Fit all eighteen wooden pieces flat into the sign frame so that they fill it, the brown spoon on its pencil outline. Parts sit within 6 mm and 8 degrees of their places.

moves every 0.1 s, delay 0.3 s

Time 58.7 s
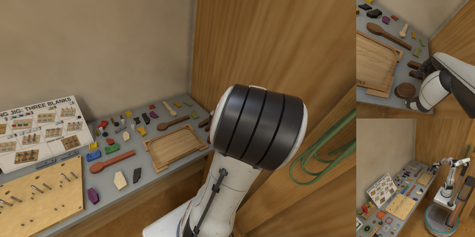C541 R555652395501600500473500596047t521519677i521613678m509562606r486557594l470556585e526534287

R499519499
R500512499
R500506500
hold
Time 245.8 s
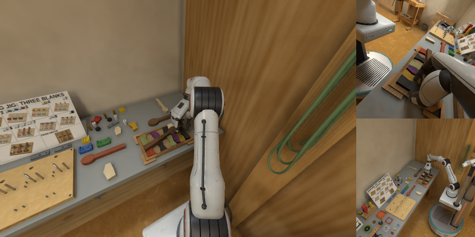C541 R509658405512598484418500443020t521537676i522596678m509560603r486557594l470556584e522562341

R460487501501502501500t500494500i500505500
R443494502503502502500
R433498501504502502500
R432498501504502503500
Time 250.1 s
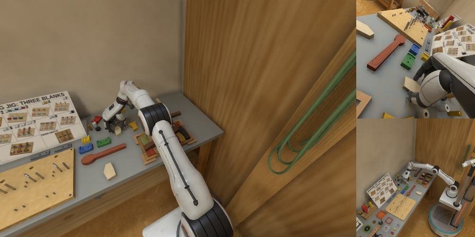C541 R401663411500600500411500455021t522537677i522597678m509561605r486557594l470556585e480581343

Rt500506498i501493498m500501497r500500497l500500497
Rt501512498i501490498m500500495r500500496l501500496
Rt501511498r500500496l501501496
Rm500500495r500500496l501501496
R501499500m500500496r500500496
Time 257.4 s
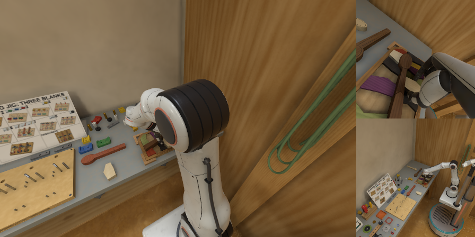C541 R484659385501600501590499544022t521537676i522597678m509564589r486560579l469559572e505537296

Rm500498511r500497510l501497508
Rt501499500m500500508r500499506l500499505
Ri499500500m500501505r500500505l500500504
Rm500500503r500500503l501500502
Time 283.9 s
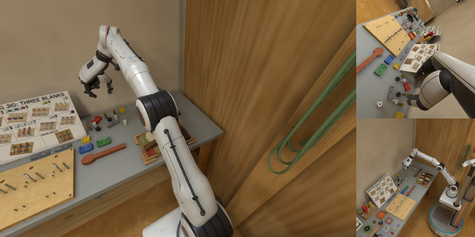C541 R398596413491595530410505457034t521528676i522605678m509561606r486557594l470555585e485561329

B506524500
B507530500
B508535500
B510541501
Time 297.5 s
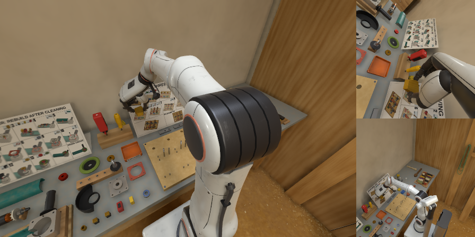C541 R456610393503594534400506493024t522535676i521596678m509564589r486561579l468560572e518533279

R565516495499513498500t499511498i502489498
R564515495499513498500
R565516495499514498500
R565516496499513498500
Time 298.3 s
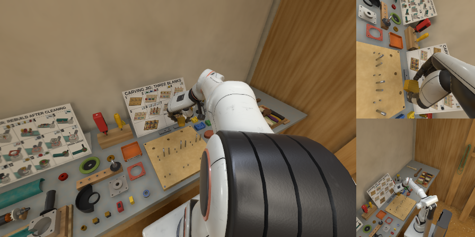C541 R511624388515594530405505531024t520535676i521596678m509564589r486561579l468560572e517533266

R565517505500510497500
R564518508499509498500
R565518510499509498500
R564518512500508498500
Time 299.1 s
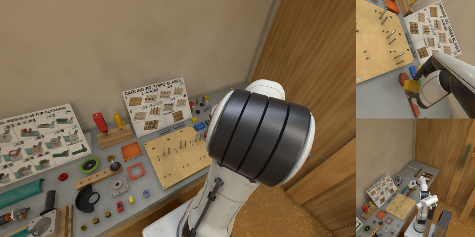C541 R566639392523595523417506556024t520535676i521596678m509564589r486561579l468560572e528534287

R551527512501505498500
R539528509501505498500
R526527506
R514524504
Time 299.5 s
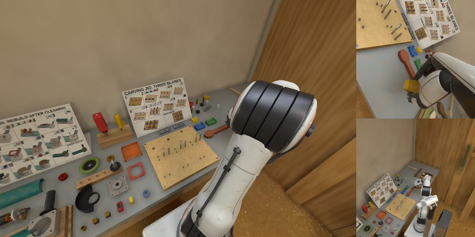C541 R592649397525595520423506563024t521535676i521596678m509564589r486561579l468560572e543540300

R506520501501501498500
R502514501
R499509500
R499506500t500507499i501493499
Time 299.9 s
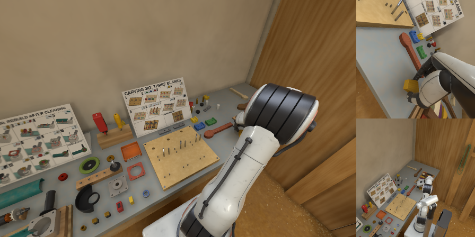C541 R602660399526595519425507566024t521535676i521596678m509564589r486561579l468560572e550544306

Rt500501500i500499500
Rt500499500i500501500
Rt500498500i500501500
Rt500498500i500502500
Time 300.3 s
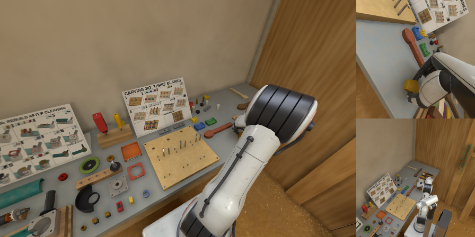C541 R602664399527594520426507567024t521535676i521597678m509564589r486561579l468560572e550545307

Rt500498500i500502500
Rt500496500i500505500m500499505r500498503l501498503
Rt500497500m500498510r500496505l500498504
Rm500497511r500497510l501497508
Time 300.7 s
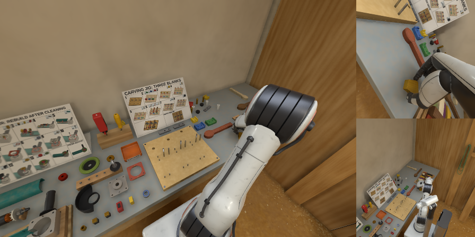C541 R602664399527594520426507567028t521533677i521599679m509564589r486561579l468560572e550545307

Rm500500508l501499505
Rm500500506r500500506l501500504
Rr500500503l501500502
Rr500500503l500500502
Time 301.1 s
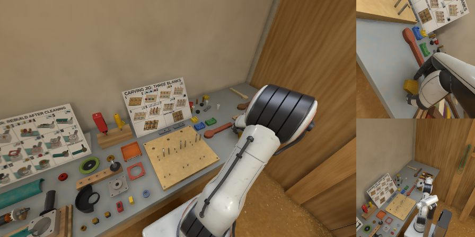C541 R602664399527594520426507567031t521530677i521603679m509561600r486557588l469556579e550545307

Rm499500501l500500502
Rr500500502l500500502
Rm500500501
Rl501499501
Rl501499501
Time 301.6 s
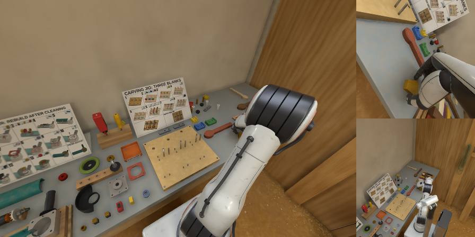C541 R602664399527594520426507567032t521530677i521604679m509562605r486557594l469556584e550545307

hold
R498499500
hold
hold
R499499499
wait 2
R499494499
R499487499
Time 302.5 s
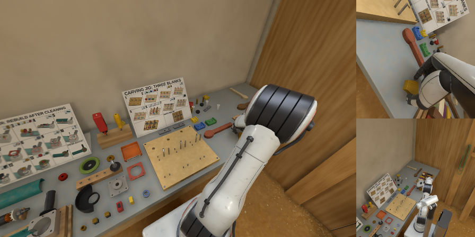C541 R602664399527594520426507567032t521529677i521604679m509562605r486557594l470556584e550545307

R499482500499505501500
R499481501499512502500
R499486502499521502500
R500492501498529503500
R499497501498532504500
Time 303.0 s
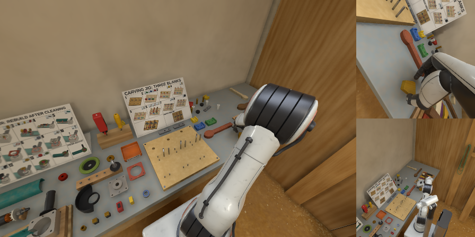C541 R602659399527595518430507571032t521529677i521604679m509562605r486557594l470556584e547543304

R500498502499532503500
R500499501500529502500
R500499501501526502500
R500499501501523502500
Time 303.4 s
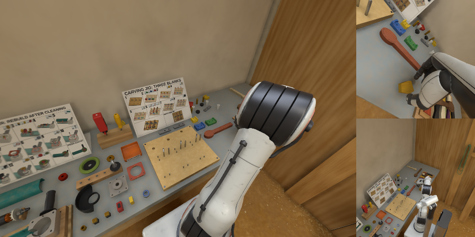C541 R602656399526596503465507593032t521529677i521604679m509562605r486557594l470556584e541540301

R500500500501522502500
R500499500501520501500
R499499500501518501500
R500500500501517501500
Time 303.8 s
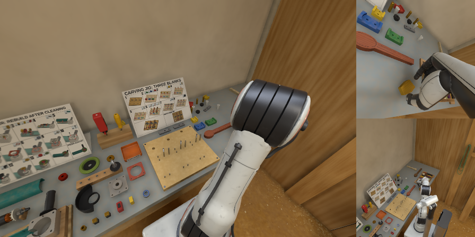C541 R603656399521598494503505600032t521529677i521604679m509562605r486557594l470556584e538538300

R500500499500516501500
R500499499500516501500
R500499500501516501500
R501500500501517501500
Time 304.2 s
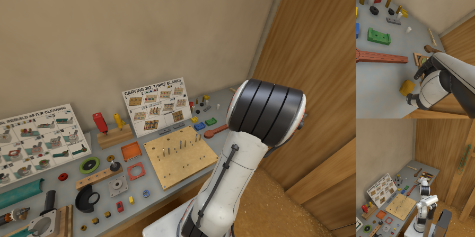C541 R603656399516598491530504595032t521529677i521604679m509562605r486557594l470556584e536538300

R501500499501519500500
R501499499502521500500
R501499499502523501500
R501499499502528501500
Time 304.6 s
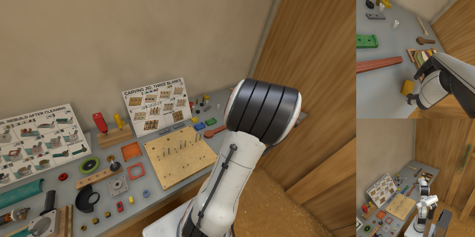C541 R603656399510599489553504585032t521529677i521604679m509562605r486557594l470556584e535538301

R501500499503532501500
R501500499504535500500
R501499499504535500500
R500500499503535499500
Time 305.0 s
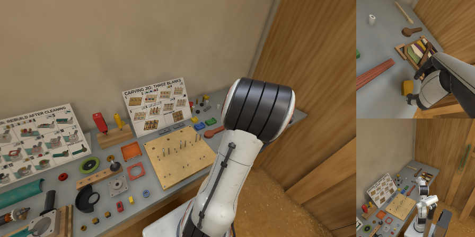C541 R603656399503600491581503559032t521529677i521604679m509562605r486557594l470556584e534539304

R500501499503534499500
R500503498502527499500
R499504498501519499500
R499503499500510499500
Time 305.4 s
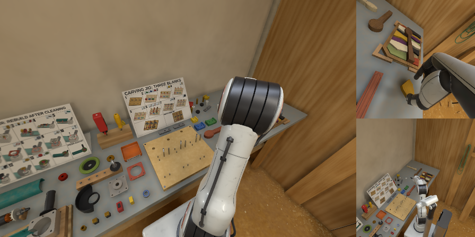C541 R603655399500600498599501510032t521529677i521604679m509562605r486557594l470556584e534542311

R499502499499504500500
hold
hold
hold
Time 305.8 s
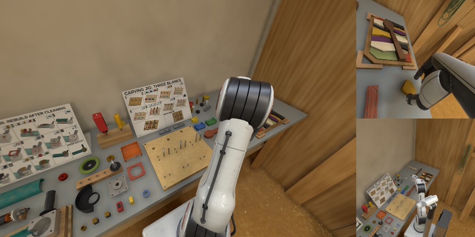C541 R604657399501600500599499486032t521529677i521604679m509562605r486557594l470556584e535544315

R499503499
R499507499501501500500
R500511499
R500512499
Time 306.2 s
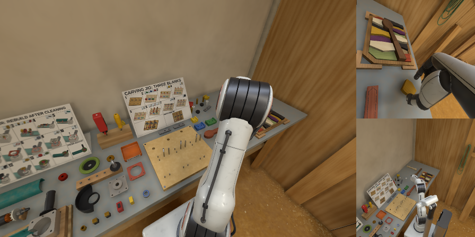C541 R604657399500600499599500485032t521529677i521604679m509562605r486557594l470556584e535544315

R500509499
R499506499
hold
hold
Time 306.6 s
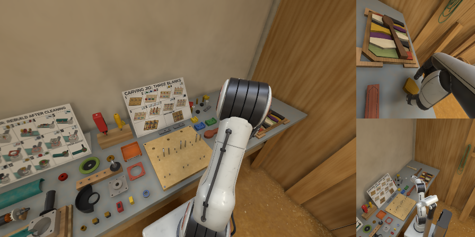C541 R604662399500600500599500484032t521529677i521604679m509562605r486557594l470556584e536545317

R500499499
Rt500505500i500493499
hold
Rt500505500i500494500
Rt500504500i500496500
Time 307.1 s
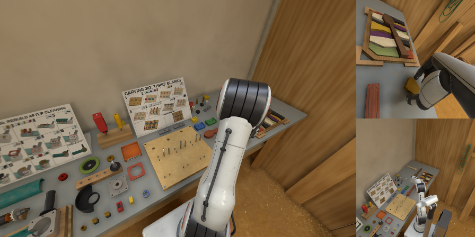C541 R604663399500600500599500484030t521531677i521602678m509562605r486557594l470556584e536545317

Rt500501500i500499500
Rt500505499i500495499m500500498r500500498l500500498
Rt501509498i501491498m500499495r500500496l501500496
Rt501510498i501490498r500500496l501501496
Rt501511498i501488498m500500495r500500496l501501496
Rm500500495r500500496l501501496
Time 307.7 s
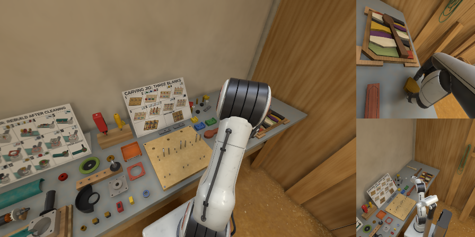C541 R604663399500600500599500484023t521535677i522597678m509562604r486557593l470556583e536545317

Rt501511498m500500496r500500496
Rm500500496r500501496l500501497
Rm500500496r500501496l500501497
R499496499m500500496r500501496l500501497
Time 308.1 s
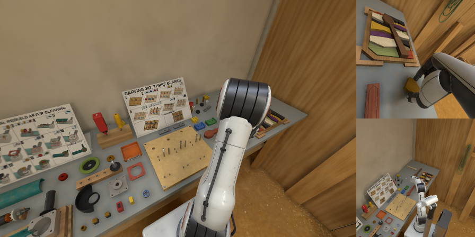C541 R604663399500600500599500484022t521535677i521596678m509561597r486557587l470557578e536545317

R499490499i502489497m500501497r499501496l500501497
R505480502500496501500
R515467506501490502500m500502498r499502498l500501499
R528465511501483504500
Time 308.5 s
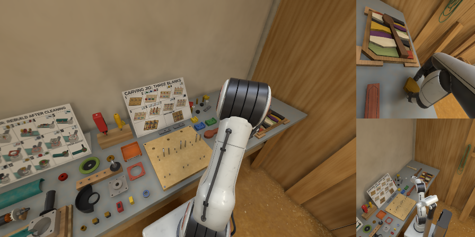C541 R604662399500600500599500484022t521535677i521596678m509561592r486558582l470558574e536545317

R539475515501476506500
R544486517501473506500
R541493517502474505500
R537497515502476504500
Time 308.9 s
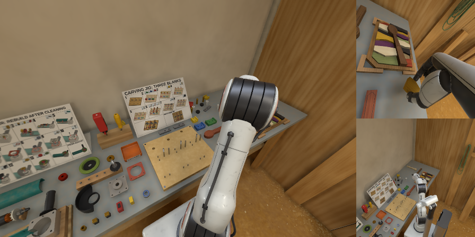C541 R612650403496600500600504504023t521535677i522596678m509563590r486560580l469559572e539544313

R535498514502479503500
R534499514502480503500
R532500514501480504500
R529503513501481504500
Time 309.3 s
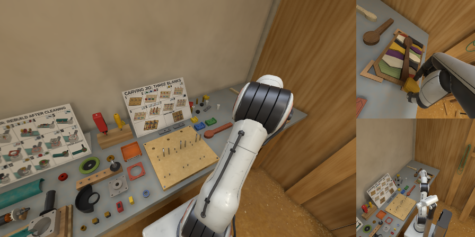C541 R629648410488599497591512540023t521535677i522596678m509563590r486560580l469559572e550549316

R524506511501484503500
R516510507501489502500
R508514503
R501514500
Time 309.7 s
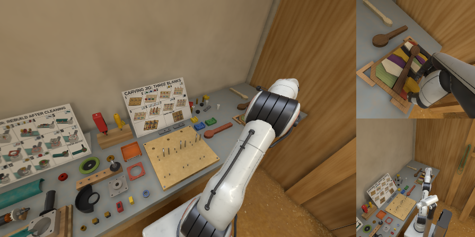C541 R642649416484598492574518564023t521535677i522596678m509563590r486560580l469559572e563560322

R499511499
R499505499
R499502499500500500500
hold
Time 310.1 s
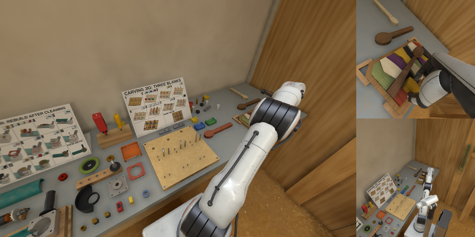C541 R645654417483598491570518569023t521535677i522596678m509563590r486560580l469559572e565564324

hold
hold
R497499502
R495499504500501499500
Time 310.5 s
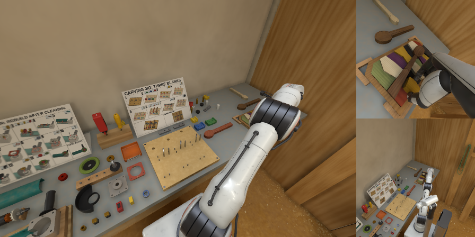C541 R645655417483598491570518569023t521535677i522596678m509563590r486560580l469559572e566564324

R495500503
R497500501
R499502500
R499504500
R499504500
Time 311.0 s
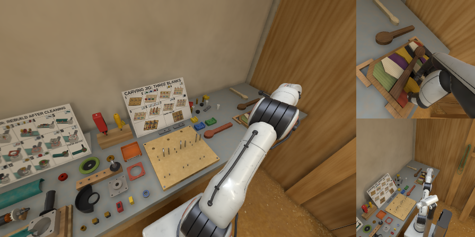C541 R644656418484598491570518569023t521535677i522596678m509563590r486560580l469559572e565564324

hold
R501500501
R503499502
R503499503500501500500
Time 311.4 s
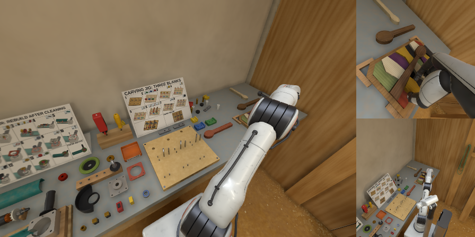C541 R643657419484598491570518569023t521535677i522596678m509563590r486560580l469559572e565564325

R503499503
hold
R501499500501500499500
R499500499502500496500
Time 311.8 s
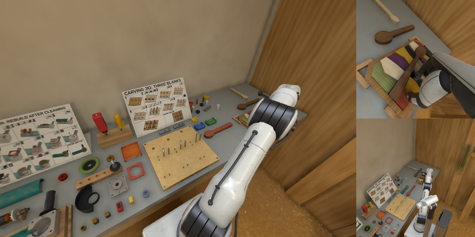C541 R645657420484598491571518568023t521535677i522596678m509563590r486560580l469559572e566566326

R497500498503500494500
R496501498504500493500
R496501498505500492500
R496502497504500492500
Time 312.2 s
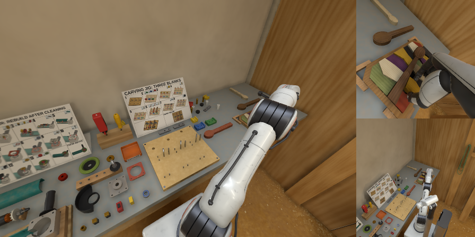C541 R645658420487599493571514568023t521535677i522596678m509563590r486560580l469559572e564564325

R495501497504500493500
R495500498
R497499497501500498500t501509498i501492498r500501499
Rt500503500i500497500
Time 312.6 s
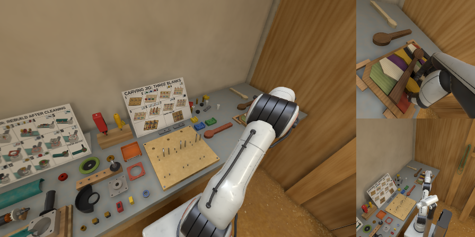C541 R645659420498600499572502569023t521535677i522596678m509563590r486560580l469559572e560558321

Rt500499500i500501500r500499500
Rt500499500i500501500r500499500
Rt500498500i500502500
Rt500498500i500502500
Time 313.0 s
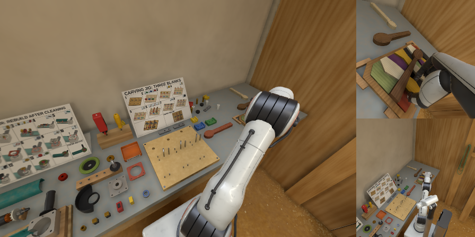C541 R644659419501600501572499569024t521534677i522597678m509563590r486560580l469559572e559557320

Rt500497500i500502500m500500501r500500501l500500501
Rt500498500i500502500m500499507r500497504l500499502
Rm500498510r500498508l501497507
Rt501500500m499498510l501498504
